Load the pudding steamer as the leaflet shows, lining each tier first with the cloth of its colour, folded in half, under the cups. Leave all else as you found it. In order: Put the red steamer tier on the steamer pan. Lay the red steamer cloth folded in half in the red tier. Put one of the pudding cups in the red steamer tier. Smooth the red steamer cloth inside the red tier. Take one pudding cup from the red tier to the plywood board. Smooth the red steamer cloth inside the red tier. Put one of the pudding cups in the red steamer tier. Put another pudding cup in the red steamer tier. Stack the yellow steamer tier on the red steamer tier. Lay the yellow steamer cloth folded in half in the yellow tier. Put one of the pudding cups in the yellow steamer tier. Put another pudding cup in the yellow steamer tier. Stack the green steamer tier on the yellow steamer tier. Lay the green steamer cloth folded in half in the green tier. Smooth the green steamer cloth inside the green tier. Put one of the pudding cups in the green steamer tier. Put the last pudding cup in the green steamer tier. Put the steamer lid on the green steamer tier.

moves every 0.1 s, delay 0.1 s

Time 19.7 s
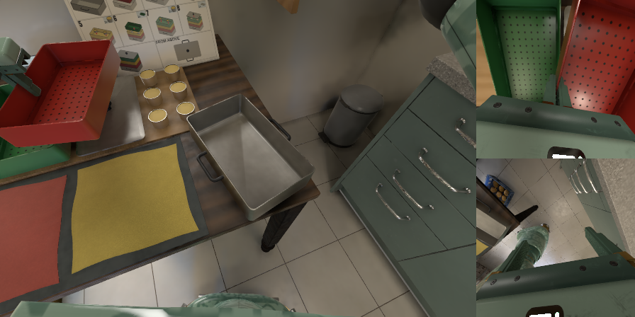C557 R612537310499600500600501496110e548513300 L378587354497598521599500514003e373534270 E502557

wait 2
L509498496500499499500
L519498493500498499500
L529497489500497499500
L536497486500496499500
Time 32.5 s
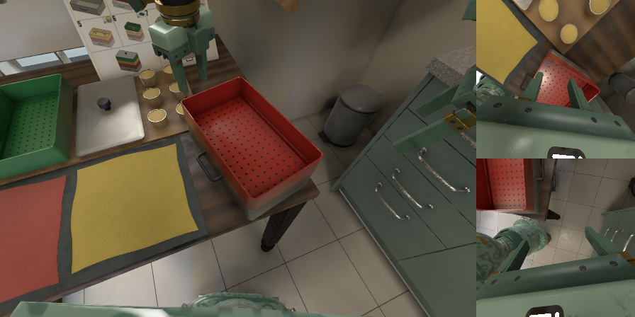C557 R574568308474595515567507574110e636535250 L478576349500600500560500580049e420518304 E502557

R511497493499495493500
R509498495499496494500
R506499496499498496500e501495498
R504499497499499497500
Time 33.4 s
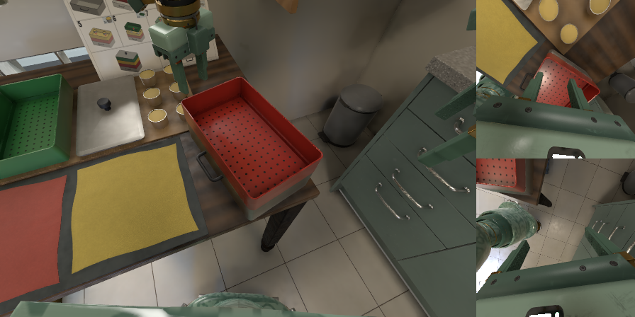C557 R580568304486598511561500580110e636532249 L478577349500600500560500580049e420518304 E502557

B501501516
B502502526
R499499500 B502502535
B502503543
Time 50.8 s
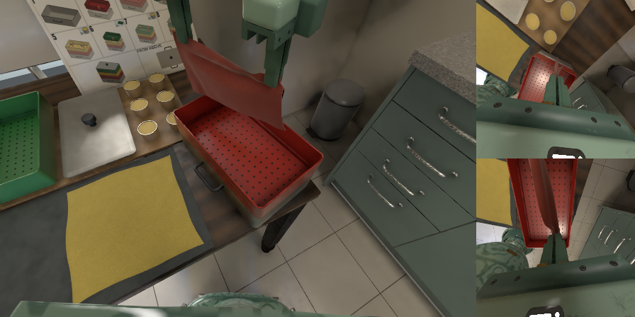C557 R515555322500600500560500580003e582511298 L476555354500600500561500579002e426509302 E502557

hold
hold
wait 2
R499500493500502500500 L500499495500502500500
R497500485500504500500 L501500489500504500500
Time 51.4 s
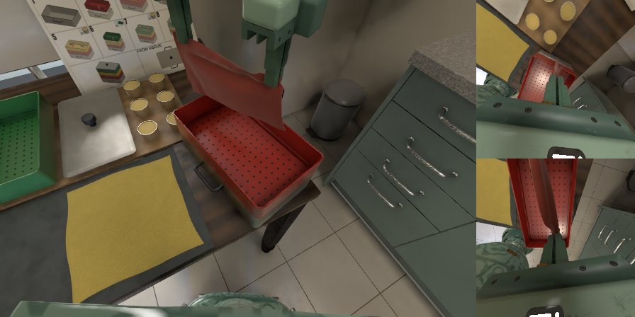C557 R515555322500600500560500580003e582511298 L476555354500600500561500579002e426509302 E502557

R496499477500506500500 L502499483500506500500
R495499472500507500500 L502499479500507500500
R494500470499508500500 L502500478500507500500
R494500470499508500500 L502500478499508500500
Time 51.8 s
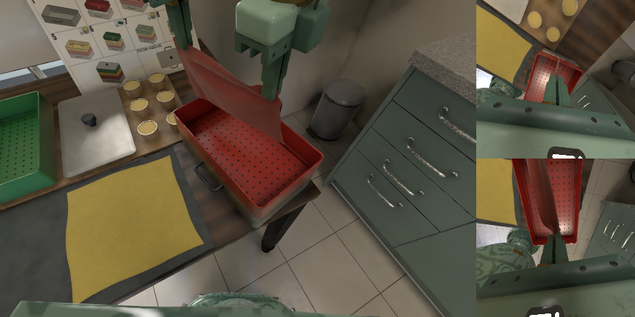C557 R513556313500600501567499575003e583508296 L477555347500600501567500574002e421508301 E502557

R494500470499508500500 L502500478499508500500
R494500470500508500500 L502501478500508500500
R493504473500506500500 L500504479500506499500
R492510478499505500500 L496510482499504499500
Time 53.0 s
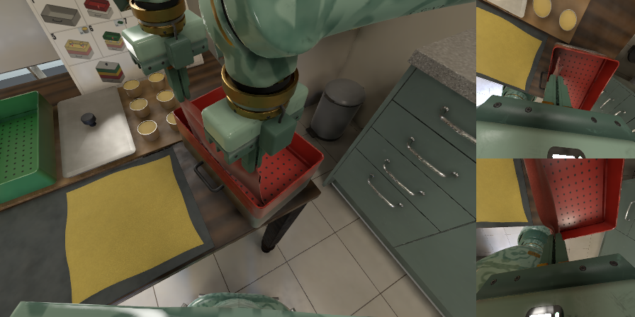C557 R506571292500600500578500562003e578510298 L475571331500600500578500562002e410515299 E502557

hold
hold
hold
hold
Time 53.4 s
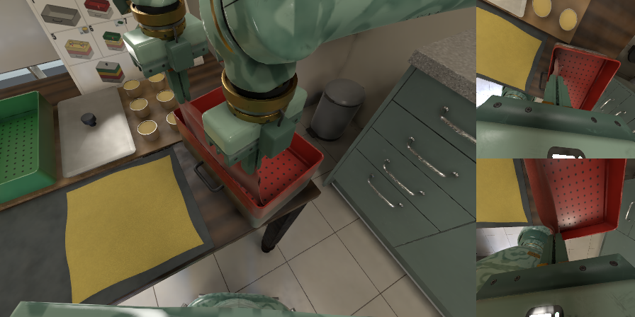C557 R506572292500600500578500562003e578510298 L475572331500600500578500562002e410515299 E502557

hold
R501499499
hold
hold
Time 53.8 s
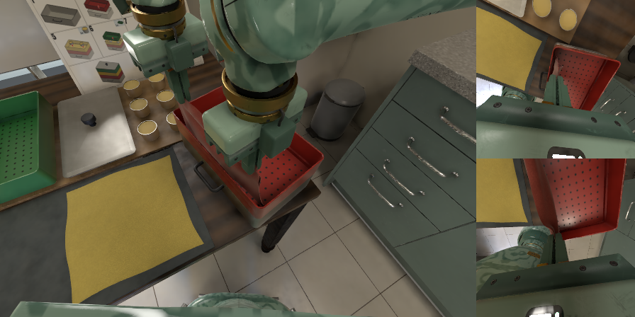C557 R506572292500600500578500562003e578510298 L475572331500600500578500562002e410515299 E502557

hold
hold
hold
hold
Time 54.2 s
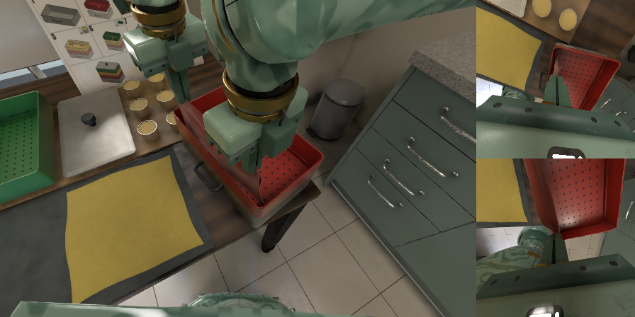C557 R507572292500600500578500562003e578510298 L475572331500600500578500562002e410515299 E502557

hold
R499503501 L499502501
R499506503500499500500 L498506502
R501509505 L499509504500499501500
R503510506499500501500 L502510506499499501500
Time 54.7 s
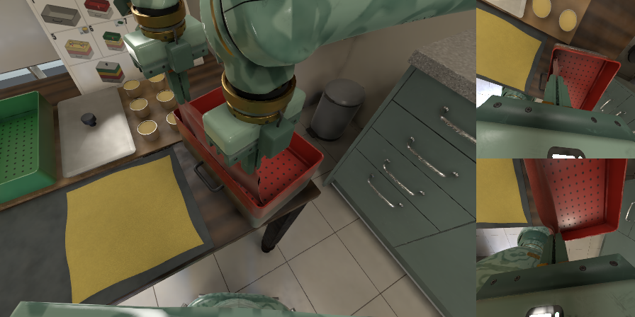C557 R506573293500600500578500563003e578511299 L475573332500600500578500562002e409516300 E502557

R507510507499500502500 L507510507499500502500
R510509507498500502500 L509509508499500502500
R511508507498500502500 L510508508498500502500
R510508507498500503500 L510508508498500502500
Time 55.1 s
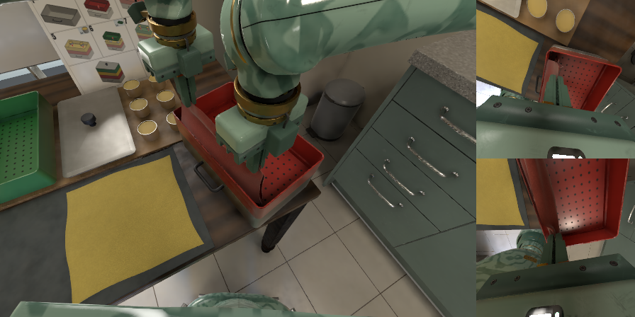C557 R509578296498600498578503563003e582516299 L477578335497600498578503563002e414518302 E502557

R510509508 L510508508499500503500
R510510507499500502500 L510509507499500503500
R509509507498500502500 L509509507499500502500
R509509507498500502500 L509509507499500502500
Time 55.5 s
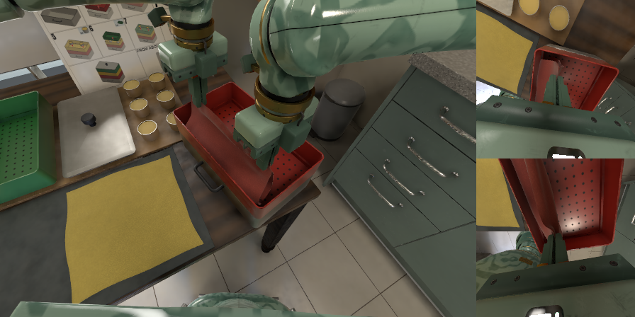C557 R513582300494600495578508563003e588522299 L482582339493600495577508563002e422520305 E502557

R510509507498500502500 L509509507499500502500
R510510507498500502500 L510510507498500502500
R509510507499500502500 L510510507499500502500
R509510506499500502500 L509510507499500502500
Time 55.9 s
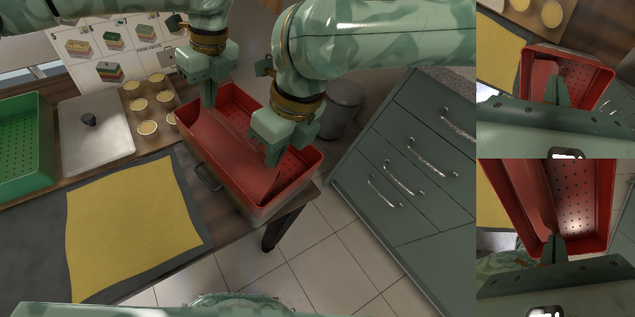C557 R518586303491599492577512563003e594528297 L486586342490599492577513563002e430523307 E502557

R509511506498500502500 L508510506499501502500
R509511506498500502500 L508511507499501502500
R508511506499501502500 L508511507499500502500
R508511506499501502500 L508511506
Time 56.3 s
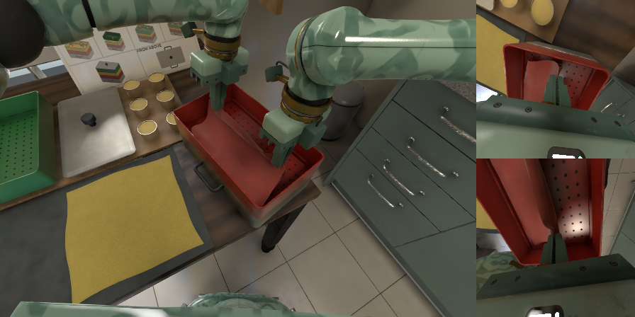C557 R521591306488599490577516562003e598533296 L490591345487599490577516562002e438527308 E502557

R507512505 L508512505500500501500
R507513505499500501500 L507512505499500501500
R507511505499500501500e505514496 L506511505499500501500
R506510504499500501500e505512496 L506510505500500501500
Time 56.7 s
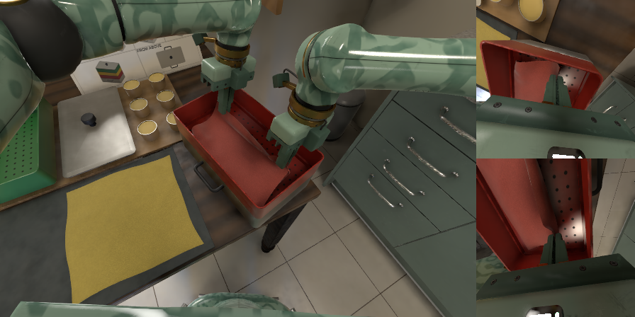C557 R525597309485598488577519561003e601538294 L493597348485598488576519562002e446532309 E502557

R504508502 L504507503500500501500
R503505501 L502505502500500501500
L501502501
R500500500
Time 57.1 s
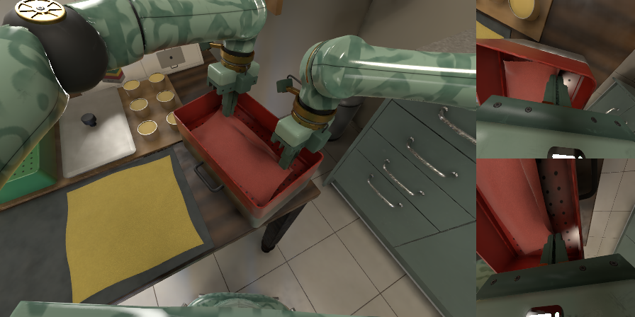C557 R527601311484598487576520561003e603542293 L495601350484598487576521562002e451535308 E502557

hold
hold
R500500499500500501511 L500500500500500500512
hold
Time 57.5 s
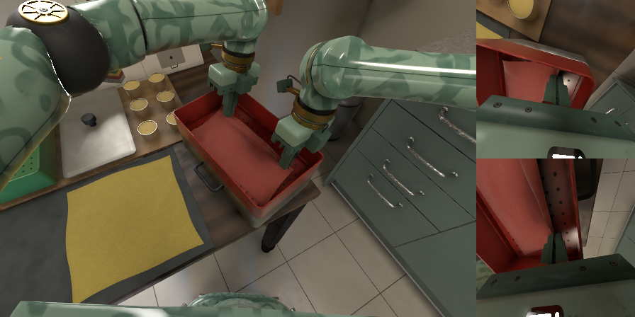C557 R527601311484598487576520561003e603542293 L495601350484598487576521562002e451535308 E502557

hold
L500499499
hold
hold
hold
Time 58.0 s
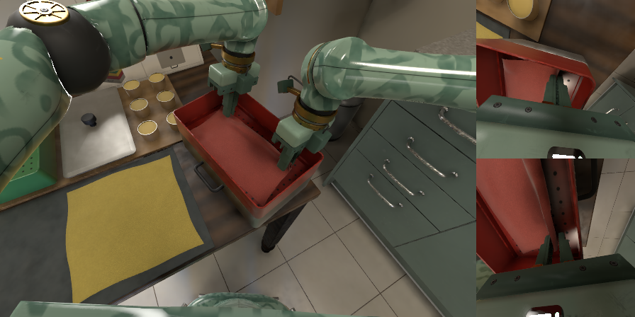C557 R527601311483598487576521561014e603542293 L495601350484598487576521562013e451535308 E502557

hold
R500499500 L500499500
R502496501 L502496501
R504493503 L504493502
R504492503 L504491503
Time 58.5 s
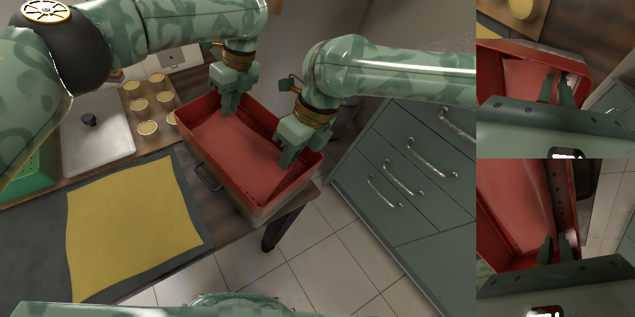C557 R528600312484598487576521561014e603542292 L496600350484598487576521562014e452535308 E502557

R503491501500500499500 L503491502
R502490501501500498500 L502491501501500499500
R501490500 L501490501502500498500
R500491500501500499500 L501490500
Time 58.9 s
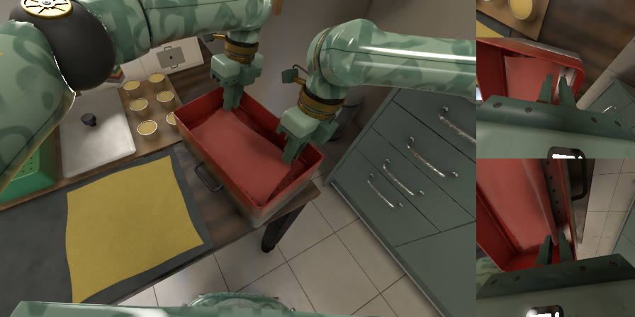C557 R529596313485598488577519561014e604539292 L497596351485598488576519562014e454534308 E502557

R501489500501500498503 L501489500501500499500
R500485499502500498500 L500485499502500498500
R499480499503500497503 L499480498502500497505
R500472498504500495500 L497473498503500495500
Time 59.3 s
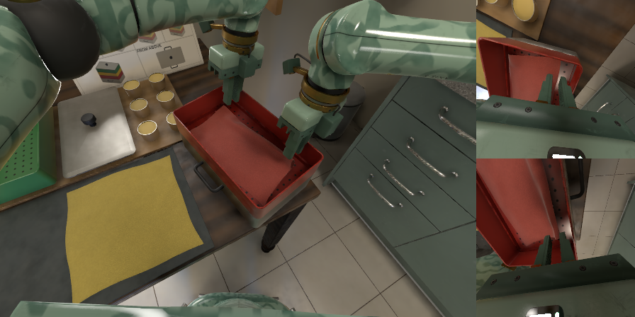C557 R529590313488599491577516562020e603535293 L497590351488599491577516562014e451530308 E502557

R503467497504499495505 L494468498504502495511
R512472496504499497500 L486474498505505496500
R524480496504499499505 L479485499505508497508
R533487495504499500500 L474495500504510499500
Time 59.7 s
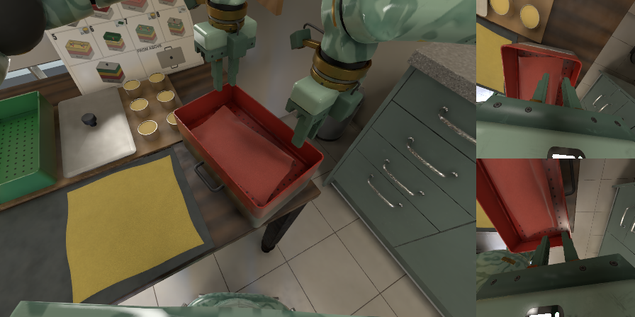C557 R533578312493600497577507563030e604525292 L493579351494600498581506559035e441523308 E502557

R537490494503499500505 L470499500504512500508
R539492493503499501500 L469500500504512501500
R539492493504498501505 L468500500505512501508
R540492494504498501500 L469500500505513500500
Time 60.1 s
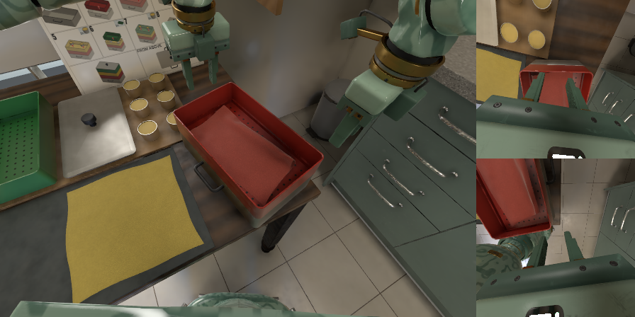C557 R549574309492600503576504565040e618524280 L480579352494600506590503544051e425522306 E502557

R539492494503499501505 L469500500504513500508
R539492494503499501500 L469500500504512501500
R539492494503498501503 L469500500504512501507
R536493494503498501500 L472500500504511501500
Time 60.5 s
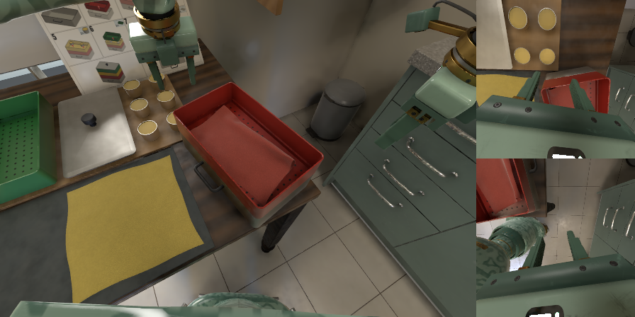C557 R567570306489599509574502567048e630527263 L466579352496599515597500525066e410525302 E502557

R531494495503499500500 L476500500504509500503
R524495497502499500500 L481500500503507500500
R517496497 L487500500502505501500
R509499498501500500500 L493500500501503501500
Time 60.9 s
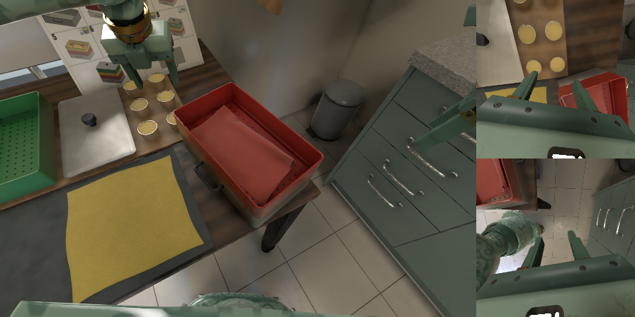C557 R579568305488599512573500568048e636530250 L456579352498598521599500512068e400528297 E502557

R503500500501500500503 L498500499500501500500
hold
hold
L500499500
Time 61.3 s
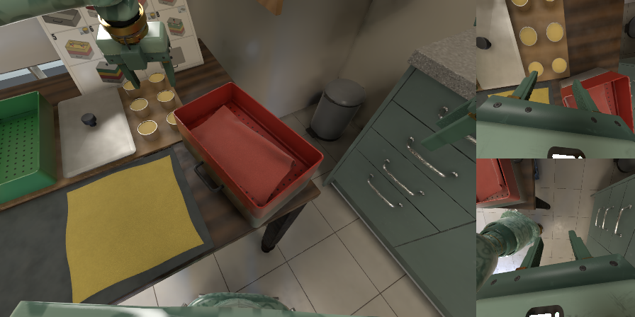C557 R580568305488598513573500569051e637530248 L455579352498598521599500510068e398529296 E502557

hold
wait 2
B502501497
B506505489
B511510480
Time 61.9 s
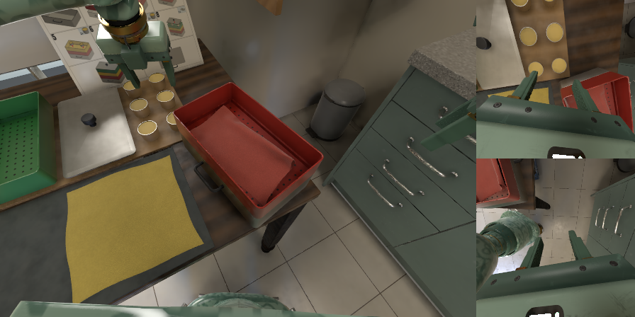C557 R580568305488598513573500569051e637530248 L455579352498598521599500510068e398529296 E502557

B515513474
B516513473
B514512475
B510509482
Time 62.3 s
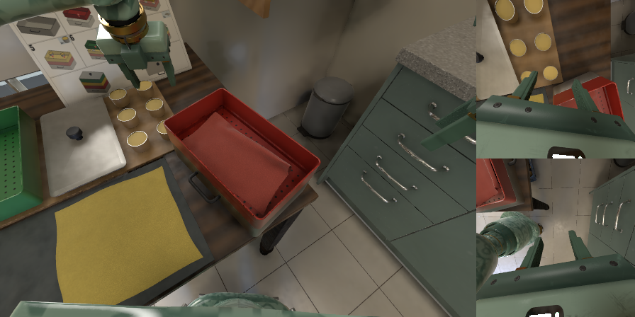C557 R580568305488598513573500569051e637530248 L455579352498598521599500510068e399528296 E502557

B505504492
hold
hold
hold
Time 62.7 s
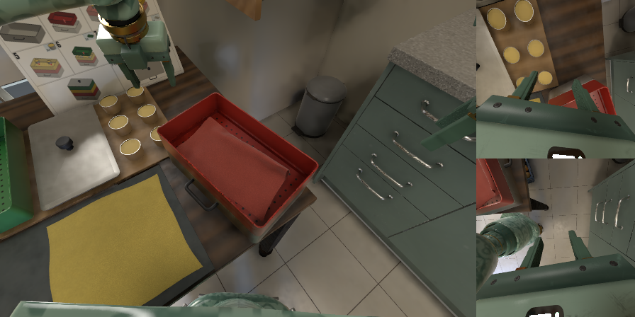C557 R580568305488598513573500569051e637530248 L455579352498598521599500510068e398528296 E502557

hold
hold
R500499499
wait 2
L495501495498497499500
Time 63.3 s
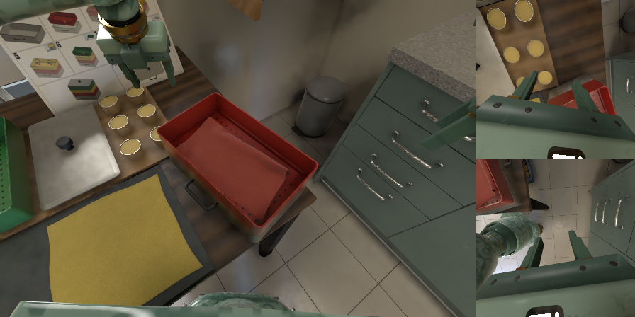C557 R580568305488598513573500569051e637530248 L455579352498598521599500510068e398528296 E502557

L489503490495494498500
L483506486493491498500
L480508482491489497497
L478508481490488496500
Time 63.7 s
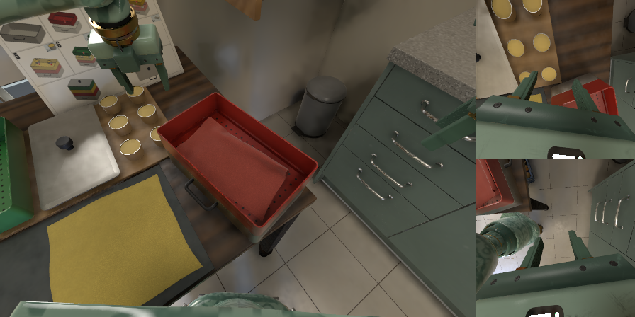C557 R580568305488598513573500569051e637530248 L450581349498599514598499519068e395529294 E502557

L477508480489488496500
L478508480489488497500
L478508481490488497500
L479508481490488497500
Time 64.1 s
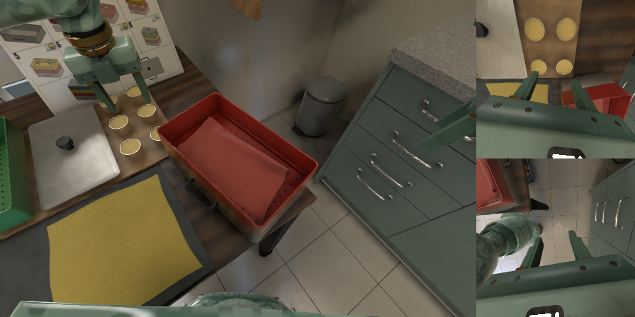C557 R580568305488598513573500569051e637530248 L441585340503600499593498537065e388529288 E502557

L481510482490489497500
L488518486493492498500
L495525489496495499500
L500528492
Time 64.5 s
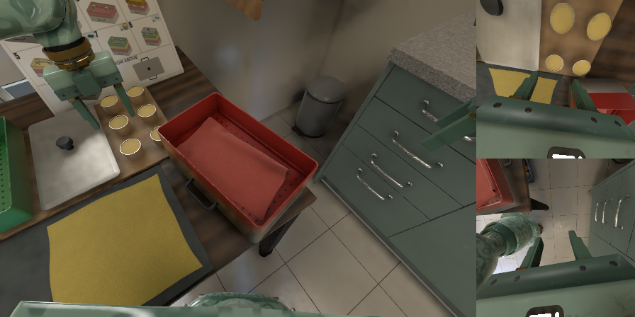C557 R580568305488598513573500569051e637530248 L433590333509599487586499551065e383532283 E502557

L502527495
L503522497
L502515497
L501507498
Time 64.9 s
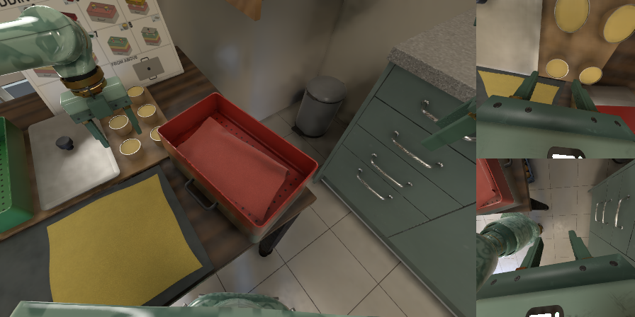C557 R580568305488598513573500569051e637530248 L433602330509598485585500553065e382537283 E502557

hold
hold
L500504500
L500508500
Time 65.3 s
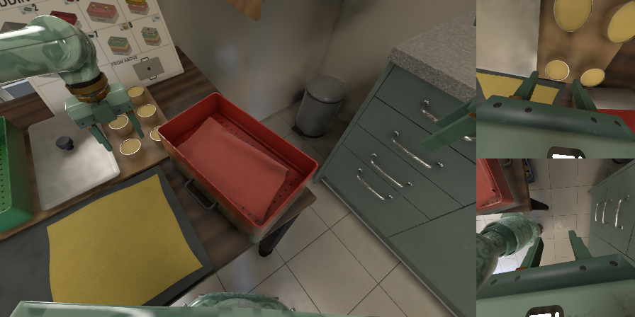C557 R580568305488598513573500569051e637530248 L434604330509599485585500553065e382538283 E502557

L500513500
L500516500
L500516500
L500514500
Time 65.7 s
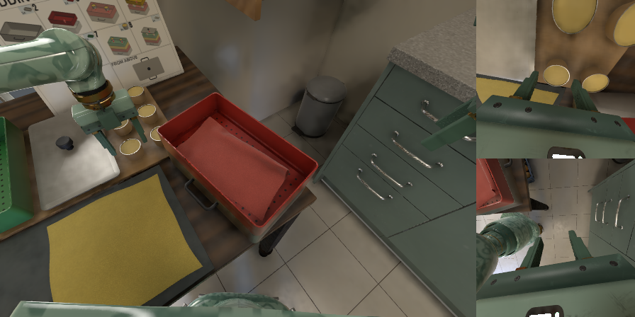C557 R580568305488598513573500569051e637530248 L434610330509599485585500553065e383541283 E502557

L500511500
L500508499
hold
hold
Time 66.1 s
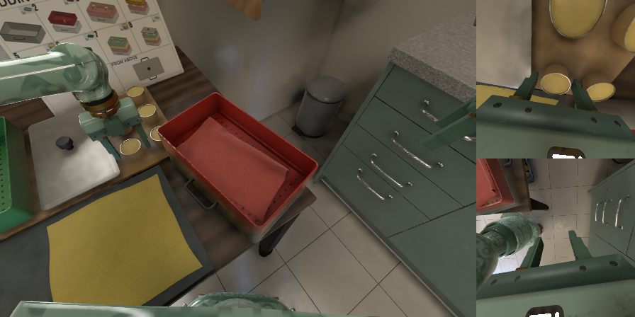C557 R580568305488598513573500569051e637530248 L434615330509598485585500553065e383543284 E502557

hold
L500500500500500500487
hold
hold
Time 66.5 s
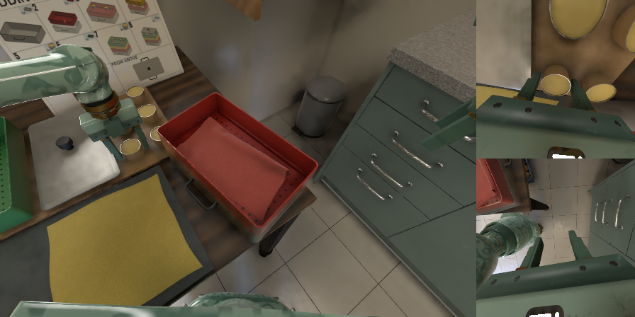C557 R580568305488598513573500569051e637530248 L434615330509599485585500553052e383543284 E502557

hold
L500499499500500500489
hold
hold
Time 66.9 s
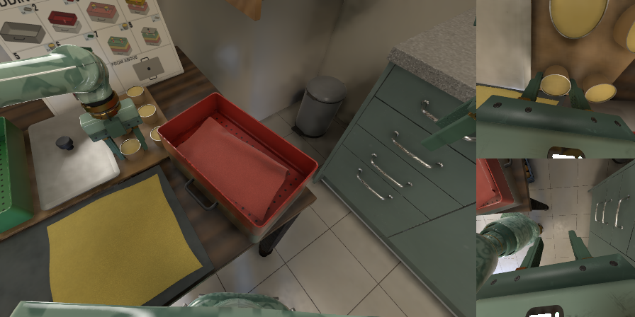C557 R580568305488598513573500569051e637530248 L434615330509598485585500553050e383544284 E502557

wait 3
L500491500
L500482500
L499473500
L499466500
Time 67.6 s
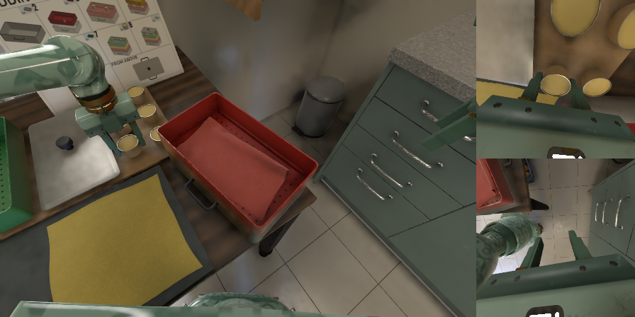C557 R580568305488598513573500569051e637530248 L434610330509599485585500553050e383542283 E502557

L499462501
L499462501
L499463501
L500463500
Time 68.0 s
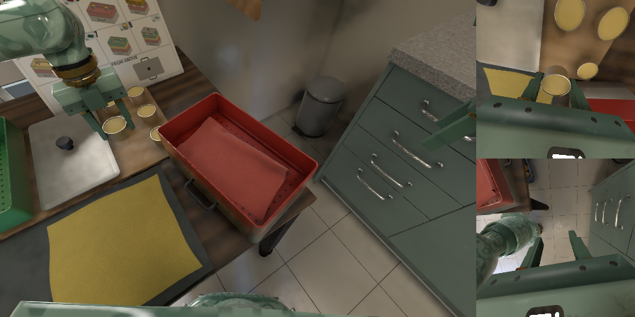C557 R580568305488598513573500569051e637530248 L433594331509599486585500553050e382535282 E502557

L502465500
L505468498
L513477495500501500500
L521486492500503500500
